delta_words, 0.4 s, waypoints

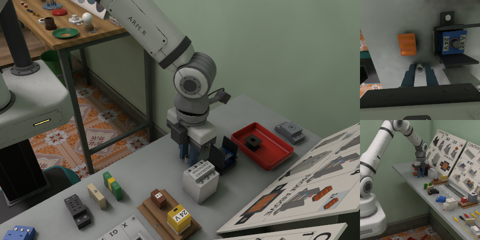R 42 487 456, 1 100 0, 66 0 -75, 22. Camera 502, 3 63 77, 100 -4 0

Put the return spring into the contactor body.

R up 5 tipaway 0 close 12
